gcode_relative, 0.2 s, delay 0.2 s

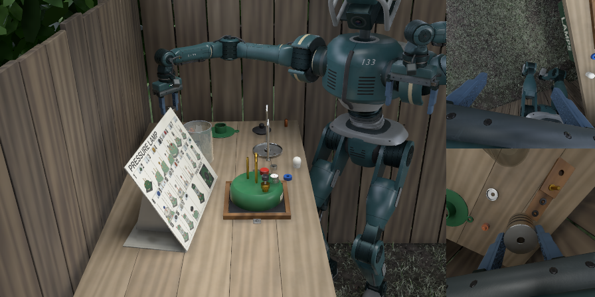R 418 -608 156, 0 -1 -100, 99 -13 0, 50. L 314 273 332, 0 0 -100, 0 -100 0, 110. Base. Camera 1666 695 881, -69 -57 -45, -62 78 -4

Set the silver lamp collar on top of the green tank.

T1 G91 G1 X10.9 Y39.7 Z25.0 A0.0 B0.0 C0.0 S40.5
